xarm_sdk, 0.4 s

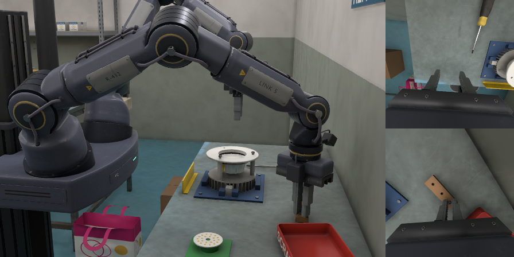R 626 -144 24, 0 1 -100, 81 -58 0, 10. L 453 273 143, 0 0 -100, -2 -100 0, 47. Base. Camera 543 -1013 415, -17 95 -24, 98 18 0
right.set_servo_cartesian([626.3, -144.3, 24.1, -179.9, -0.4, 54.4])
right.set_gripper_position(78)
left.set_servo_cartesian([452.8, 273.0, 142.5, 179.9, 0.0, -1.0])
left.set_gripper_position(365)
base.move(0.0, 0.0, 0.0)

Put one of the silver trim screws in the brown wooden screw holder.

right.set_servo_cartesian([626.5, -144.7, 30.2, -180.0, -0.5, 54.5])
right.set_gripper_position(167)
left.set_servo_cartesian([452.9, 273.1, 142.5, 179.8, 0.0, -1.0])
